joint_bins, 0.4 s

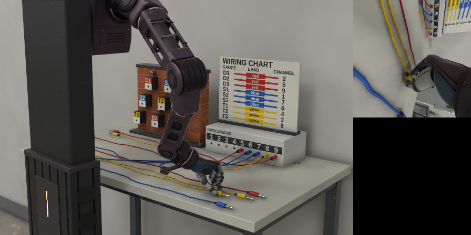R joints -19 57 -60 97 -47 -68 84, 188 -378 15, 6 -64 -76, 100 10 0, 2, tips 13 28 104, 13 50 105, 6 37 54, -8 33 49, -18 33 45. Torso joints 873. Base. Camera -913 -1335 561, 68 70 -22, 72 -70 0

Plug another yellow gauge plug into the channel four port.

135 146 121 164 125 134 82 0 128 128 128 128 127 127 128 129 127 128 128 128 128 129 127 128 128 128 128
